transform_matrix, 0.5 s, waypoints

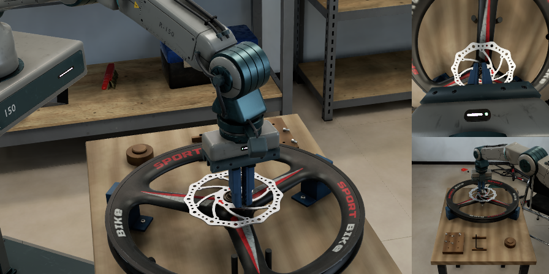R 741 -190 108, 0 0 -100, -72 -69 0, 7. Camera 1099 -1018 745, -39 77 -50, 90 43 -5
matrix: 0.693 -0.721 -0.005 0.741 -0.721 -0.693 0.002 -0.190 -0.005 0.002 -1.000 0.108; gripper: 0.007

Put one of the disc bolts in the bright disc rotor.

matrix: 0.879 -0.477 -0.006 0.742 -0.477 -0.879 -0.001 -0.189 -0.004 0.004 -1.000 0.107; gripper: 0.022
